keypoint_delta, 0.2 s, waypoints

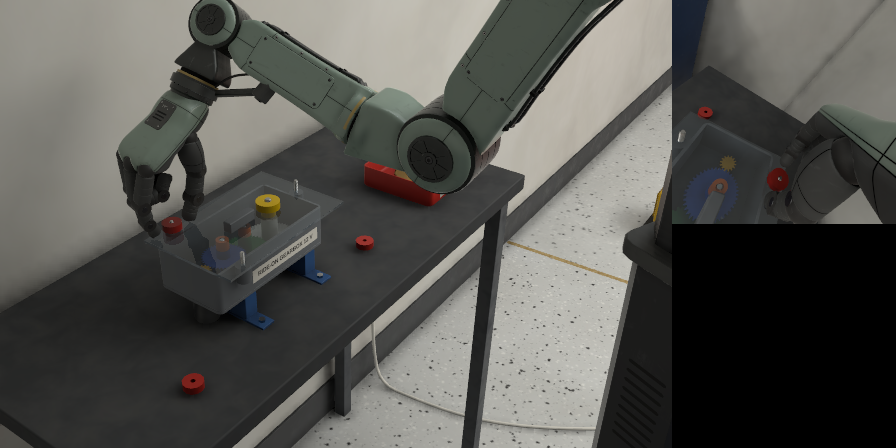R -225 593 970, 0 100 0, -72 0 -70, 22, tips 19 28 149, 20 85 150, 8 52 90, -13 49 80. Camera 1528, 0 53 85, 100 0 0

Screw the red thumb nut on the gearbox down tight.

R500500500495501494504500504t500504500i500497500m500501499r500500500
